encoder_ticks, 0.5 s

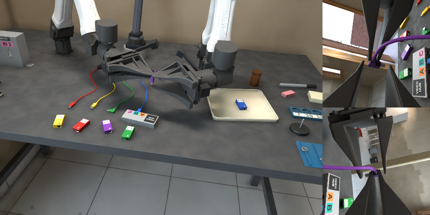R joints 54 31 124 -61 95 95, 370 169 121, 66 75 -7, 11 0 99, 8. L joints -11 15 155 -72 25 89, 384 189 113, 59 -80 -6, -12 -2 -99, 35. Camera 983 343 445, -81 -18 -56, -25 97 4
2659,2400,3457,1359,3131,3130,8,1919,2221,3814,1224,2336,3061,35

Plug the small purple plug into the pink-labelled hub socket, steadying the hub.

2644,2394,3462,1365,3089,3076,0,1871,2126,3810,1467,2306,2960,35
